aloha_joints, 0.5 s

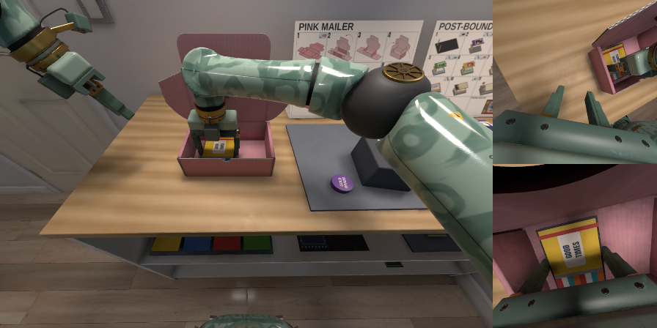R joints 114 -6 -96 64 130 -103 102, 565 80 876, 5 1 -100, 0 -100 -1, 93. L joints 115 61 -75 100 139 -109 43, 560 285 1005, 21 -31 -93, -57 -81 14, 40. Torso joints 179. Base. Head 0 49. Camera 220 0 1207, 66 0 -75, 0 -100 0
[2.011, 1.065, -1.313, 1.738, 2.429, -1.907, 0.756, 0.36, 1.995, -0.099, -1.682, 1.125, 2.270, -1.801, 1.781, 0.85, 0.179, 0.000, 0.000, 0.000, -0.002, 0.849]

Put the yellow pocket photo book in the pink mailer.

[2.010, 1.065, -1.313, 1.737, 2.428, -1.907, 0.755, 0.36, 1.986, -0.097, -1.685, 1.129, 2.260, -1.793, 1.780, 0.76, 0.179, 0.000, 0.000, 0.000, -0.002, 0.849]
